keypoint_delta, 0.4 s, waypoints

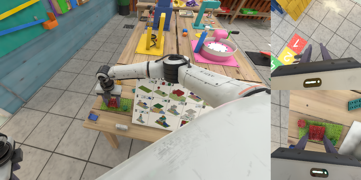R -141 589 372, -1 100 0, 99 1 -10, 63. L -457 524 18, -34 92 -20, -52 0 86, 37. Base. Head -29 50. Camera 613, 0 77 64, 100 0 0

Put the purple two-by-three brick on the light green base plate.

R498500501488501501518499496 L501499500500500499500500499 B500500500
